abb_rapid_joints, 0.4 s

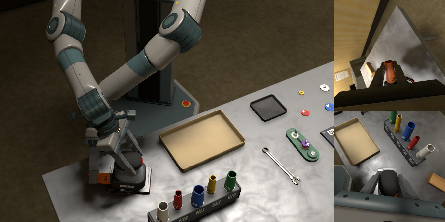R joints 69 -7 -52 36 -116 79 -52, 775 119 113, 3 41 -91, 100 -8 0, 65. L joints 85 -1 -130 70 -140 55 -154, 809 -11 35, 73 7 -68, -67 -11 -73, 30. Torso joints 763. Camera 1520 316 1240, -65 -9 -75, -16 99 2
T_ROB_R: MoveAbsJ [69.2,-7.2,-51.9,36.5,-115.6,79.0,-52.1], vmax, fine, tool0;
T_ROB_R: g_MoveTo 65.1;
T_ROB_L: MoveAbsJ [85.1,-0.9,-129.7,70.4,-140.1,55.2,-154.4], vmax, fine, tool0;
T_ROB_L: g_MoveTo 30.2;
Set_torso [763.4];

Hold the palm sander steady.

T_ROB_R: MoveAbsJ [69.4,-7.4,-52.2,34.0,-114.8,78.9,-56.4], vmax, fine, tool0;
T_ROB_R: g_MoveTo 55.3;
T_ROB_L: MoveAbsJ [85.7,-0.1,-131.2,73.2,-142.2,55.8,-154.5], vmax, fine, tool0;
T_ROB_L: g_MoveTo 1.3;
